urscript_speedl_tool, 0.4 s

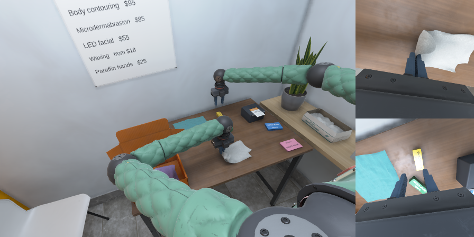R 214 716 999, 0 100 0, 97 0 25, 39. L 161 785 619, 0 100 0, 95 0 30, 3. Base. Camera 856, -7 64 77, 99 12 0

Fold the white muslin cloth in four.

speedl(in_tool([0.000, 0.000, 0.000, 0.00, 0.00, 0.00]), a=5) # right
rq_move(165) # right
speedl(in_tool([0.001, -0.069, 0.075, 0.00, 0.00, 0.00]), a=5) # left
rq_move(255) # left
set_base([0.000, 0.000, 0.000])
